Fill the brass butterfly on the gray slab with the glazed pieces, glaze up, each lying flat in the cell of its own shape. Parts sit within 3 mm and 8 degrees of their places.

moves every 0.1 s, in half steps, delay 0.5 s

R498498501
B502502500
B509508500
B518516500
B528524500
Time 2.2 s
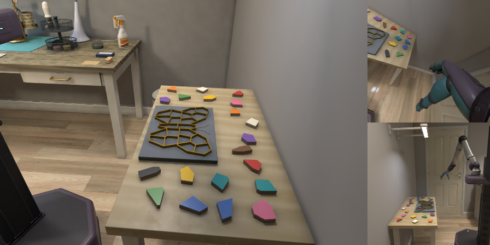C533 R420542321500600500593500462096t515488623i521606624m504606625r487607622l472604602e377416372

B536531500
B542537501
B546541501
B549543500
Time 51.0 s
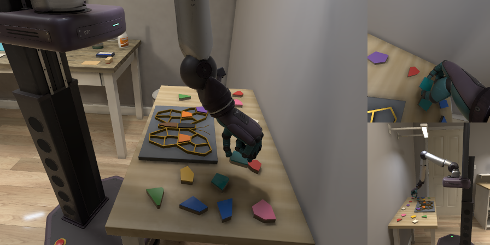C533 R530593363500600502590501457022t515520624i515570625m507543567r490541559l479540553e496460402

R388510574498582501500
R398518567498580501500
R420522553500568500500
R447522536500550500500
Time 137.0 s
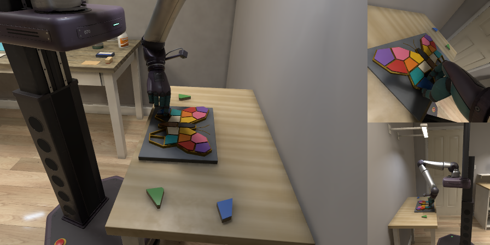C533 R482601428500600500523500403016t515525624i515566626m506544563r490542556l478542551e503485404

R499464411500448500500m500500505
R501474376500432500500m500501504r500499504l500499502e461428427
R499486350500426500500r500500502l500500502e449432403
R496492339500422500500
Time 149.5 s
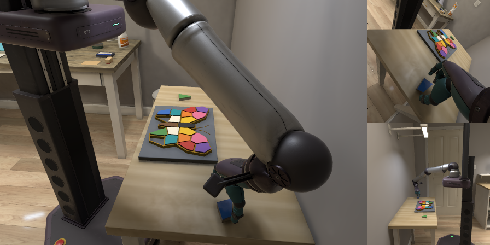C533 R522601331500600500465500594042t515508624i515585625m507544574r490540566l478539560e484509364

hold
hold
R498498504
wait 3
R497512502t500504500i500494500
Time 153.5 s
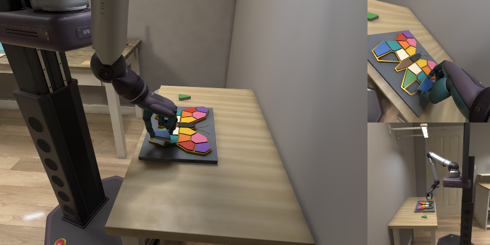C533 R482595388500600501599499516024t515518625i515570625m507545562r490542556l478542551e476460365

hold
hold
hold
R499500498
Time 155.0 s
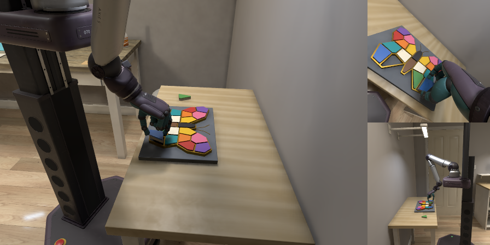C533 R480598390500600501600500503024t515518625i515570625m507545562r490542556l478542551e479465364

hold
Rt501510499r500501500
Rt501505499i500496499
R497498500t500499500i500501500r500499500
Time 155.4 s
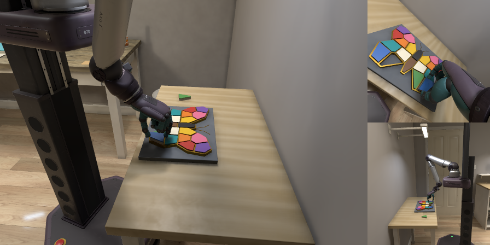C533 R480600390500600501600500503024t515518625i515570625m507545562r490542556l478542551e479468364

Rt500497500i500502500r500499500
R500494500t500496500i501504500
R500488500t500494500i500509500m500499503r500499502l500499502
R504480505500504500500t500497500i500507500m500499506r500499504l500499503
R515472521500516500500t500499500m500500507l501497504
R532466544500532500500t500501500m500500506r500499506l501499505
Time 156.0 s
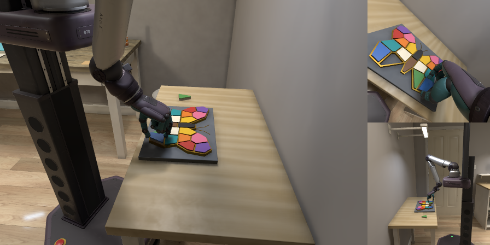C533 R480600390500600501600500503025t515518625i515571625m507545562r490543556l478542551e479468364

R556470576499548498500m499500506
R572478601497560500500t500501500r500500504l500500503
R578488624498568501500r500500502
R575494636498572501500r500500502l500500502
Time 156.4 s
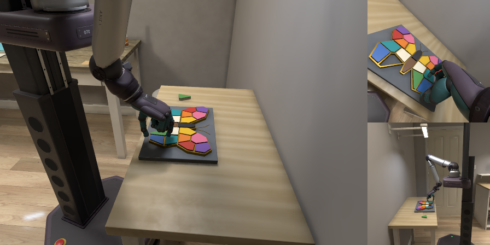C533 R481598390500600501600500502034t515512625i515579625m507544567r490541559l478541553e479465365

R565498646500574500500e568524641
R552498653500578500500e557534632
R539500655501580502500e546544620
R526500657501582502500e539552618
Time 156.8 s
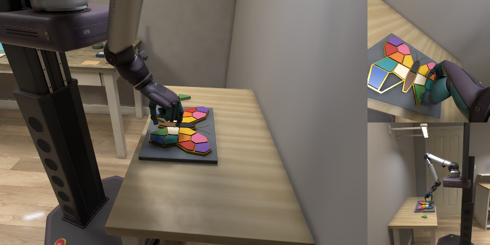C533 R490593402500600500597500476033t515513625i515580625m506544573r490540564l478539558e489463381

R509502657501582502500e533562612
R493506656500580503500m500500501e527572612
R480516646500580503500
R471530633500578503500
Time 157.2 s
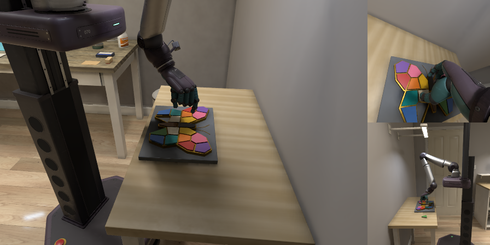C533 R502593426501600500578499438033t515514625i515580625m506544574r490540566l478539559e499468403

R470538604501568502500
R475538571500550500500
R483530537500530500500
hold
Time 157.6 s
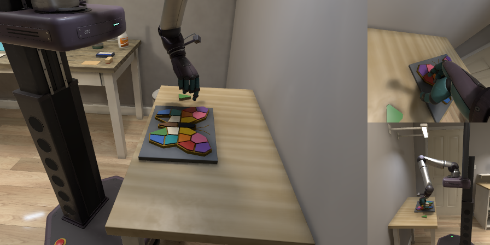C533 R504594452501600500543500410033t515514625i515580625m506544574r490540566l478539559e504479421

hold
hold
hold
R497512500t500505500i500495500
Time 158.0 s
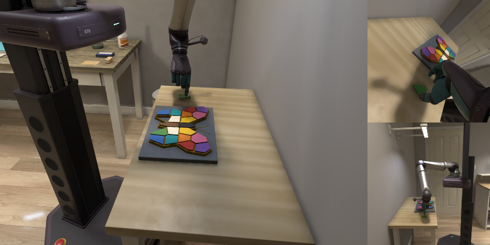C533 R500600468500600500508500400033t515514625i515580625m506544575r490540566l478539559e504490432

R497524500
R497530500t500505500i500495500
R499524498t500504500i500495500
R499514498t500504500i500495500
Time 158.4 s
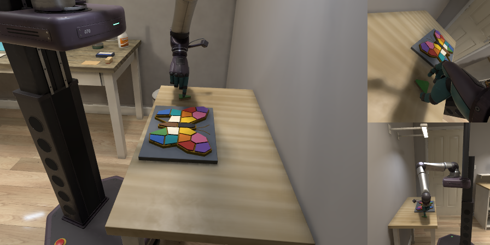C533 R499601469500600500504500400033t515514625i515580625m506544575r490540566l478539559e504491433

Rt500504500i500495500
Rt499505500i499495500
Rt499505500i499495500
Rt500505500i500495500
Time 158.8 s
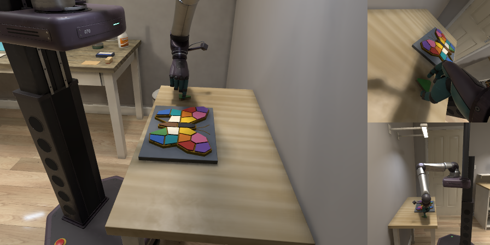C533 R499605469500600500504500400025t515519625i516574625m506544575r490540566l478539559e504494434

R497496500t500505500i500494500
R497482500t500504499i500496499m500500499
R499464498502498499500t501508498i501492498m500500497r500500497l501500498
R504442495502484499500
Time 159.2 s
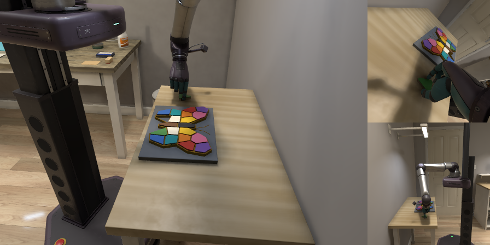C533 R499606469500600500504500400017t515524625i515568626m506544574r490540566l478539559e504495434

R506430488500466500500t501510498i501491498m500500497r500500497l501500497
R513438478500446500500i501490498m500500497r500500497
R516456468500432500500m500500497l500500498
R519476459500422500500t501510498m500500497r500500497l500500498e495448466
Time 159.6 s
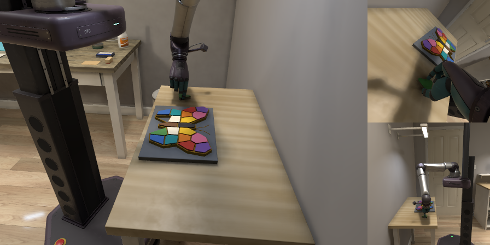C533 R499605469500600500504500400015t515525625i515567626m506544574r490540566l478539559e504494434

R517488455500418500500m500500497r500500497l500500498
R513494453499416498500m500500497l500501498
R509498454499416498500i501490497m500500497r500501497l500501498
R503498453499418498500
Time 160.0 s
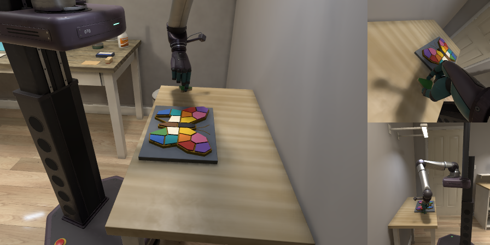C533 R501594467500600500529500404014t515526625i515566626m506544570r490540561l479540556e504482430

R499498451500418500500m500500497l500501498e489460454
R493498450500418500500m500501498r499501499e489460444
R489498448500416500500e485466439
R484498447500416500500e483468433
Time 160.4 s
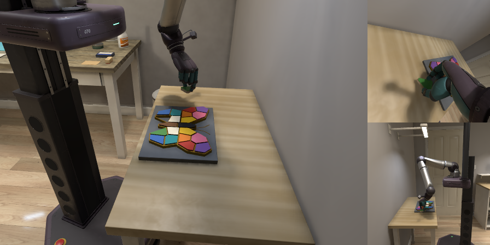C533 R504593460500600500565500424014t515526625i515566626m506544566r491540559l479540553e503477426

R478498447500416500500r500502499
R473498446500418500500
R470498445502418499500
R464498444502416499500
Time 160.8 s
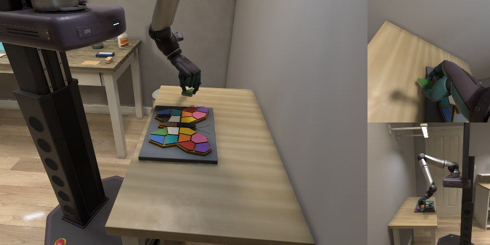C533 R504593451500600500594500467014t515526625i515566625m506545563r490541557l478541551e501468416

R459498444502416499500
R455498441500416500500
R449498441501416502500e439484383
R446500440501416502500
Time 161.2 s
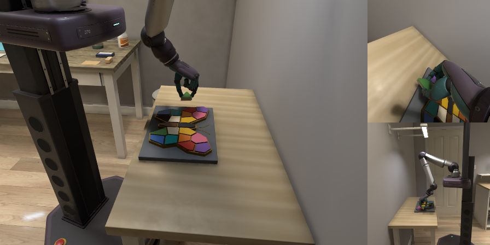C533 R501593443500600499599500514015t515526625i515566625m506545563r490543556l478541551e498463404

R445504439500418500500
R447512442500424500500
R453518450500430500500e430522398
R463522460500442500500e456522433
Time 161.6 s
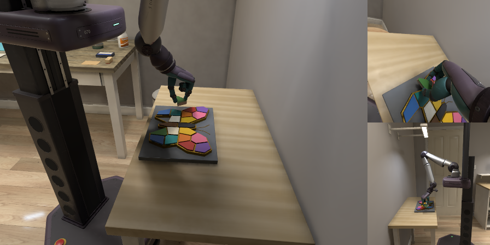C533 R496593435500600500585500553015t515526625i515566625m506545563r490543556l478541551e493461392

R476520473500456500500e482518469
R487516485500474500500
R494510495500486500500
hold
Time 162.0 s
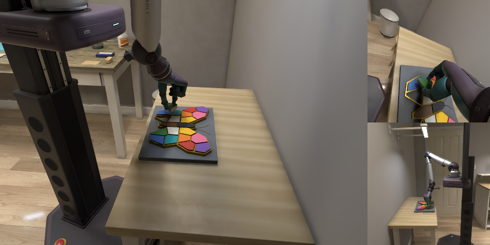C533 R486594425500600500549500587015t515526625i515566625m506545563r490543556l478541551e480460369

hold
hold
Rt500510498
R497500500
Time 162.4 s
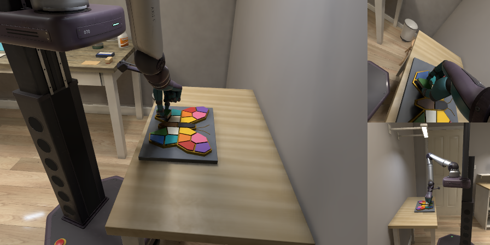C533 R483597421500600500532500595015t515526625i515566625m506545563r490543556l478541551e477462365

R497504500
R496508498
R496512498
R497512500
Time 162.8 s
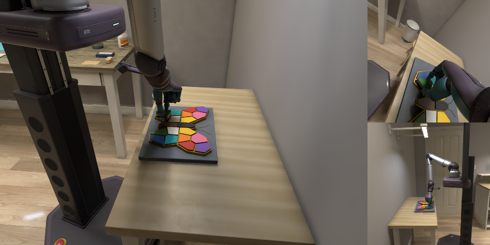C533 R483598421500600500530500595015t515526625i515566625m506545563r490543556l478541551e478463365

hold
hold
hold
Rt500508498i501493498
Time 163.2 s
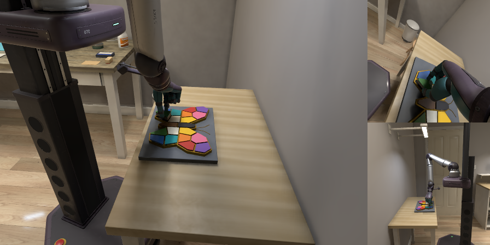C533 R483598421500600500530500595015t514526625i515566625m506545563r490543556l478541551e478464365

R497498500t500503500i500498500
Rt500499500i500501500
R497494500t500497500i500503500
R497488500t500495500i500505500
R498480497t500484499i500516499m500498503r500498504l500499502
R495466479i500516500m500500506l500498505
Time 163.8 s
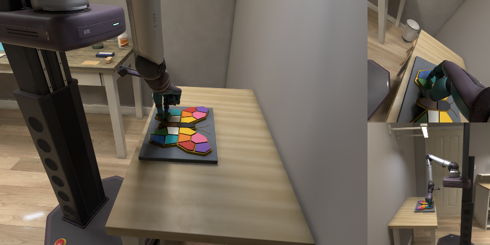C533 R483600421500600500530500595015t514526625i515566625m506545563r490543556l478541551e478465364

R491454457t501490500m500500506r500498507l500499504
R484446425t501497500i500504500m500500506r500500504
R478442399m500499505r500500504l501500502
R475442382m500499504r500500502
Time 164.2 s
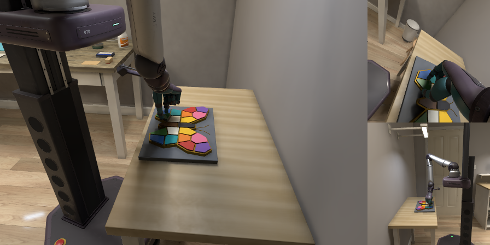C533 R483599421500600500530500595019t514523625i515569625m506545563r490543556l478541551e478464364

R474440373r500500502l500500502
R474440370r500500502l500500502e462444516
R473440368m500500501e461454511
R473440368r500499501e464462504
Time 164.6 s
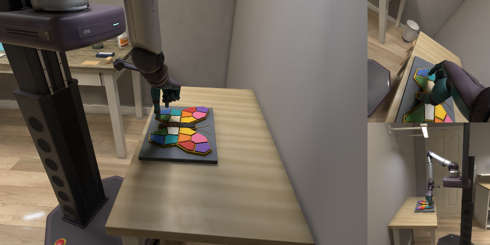C533 R481592413500600500530500595040t515509625i515584625m506544571r490541563l478540556e474452368

R474442370l500499501e467472502
R477444373e471480494
R477452381e476490491
R479466404l501500500e483498487
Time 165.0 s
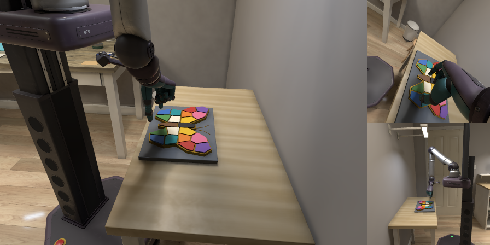C533 R478583395501600500530500595040t515509624i515584625m506543574r490541565l478540558e469444371

R485480432e491504487
R490490463
hold
hold
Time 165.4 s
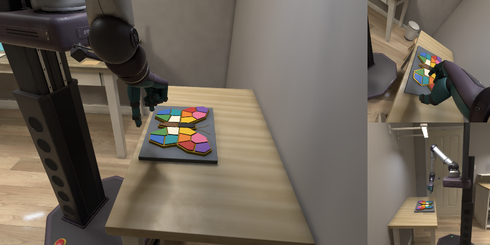C533 R475573373501600500530500595040t515509624i515584625m506543574r490540566l478539559e463438371

hold
hold
hold
hold
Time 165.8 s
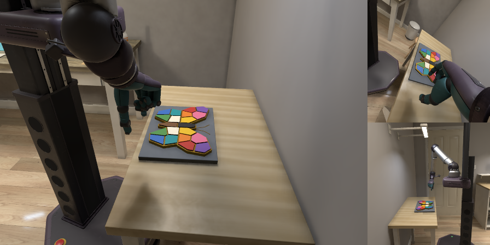C533 R472569360500600500530500595040t515509624i515584625m506543574r490540566l479539559e461438369

hold
hold
hold
hold
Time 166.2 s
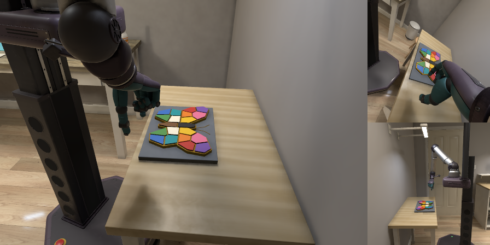C533 R472569359500600500530500595040t515509624i515584625m506543574r490540566l479539559e461438369

hold
hold
hold
hold
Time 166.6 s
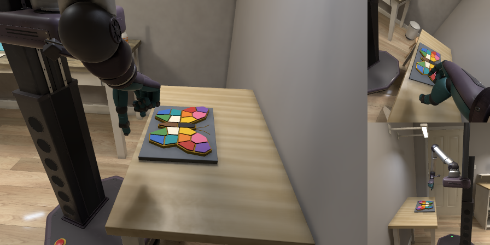C533 R472569359500600500530500595040t515509624i515584625m506543574r490540566l479539559e461438369

done
